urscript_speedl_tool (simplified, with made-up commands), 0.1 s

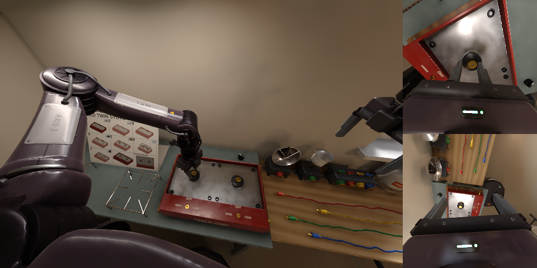R 410 278 223, 0 100 0, 8 0 -100, 110. L -47 571 334, 0 100 0, 62 0 78, 35. Base. Camera 694, 0 70 71, 100 0 0

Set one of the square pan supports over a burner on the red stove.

right: speedl(in_tool([0.002, 0.003, 0.000, 0.00, 0.00, 0.00]), a=5)
right: rq_move(0)
left: speedl(in_tool([0.176, -0.161, -0.016, -0.02, 0.00, -1.24]), a=5)
left: rq_move(92)
set_base([0.000, 0.000, 0.00])
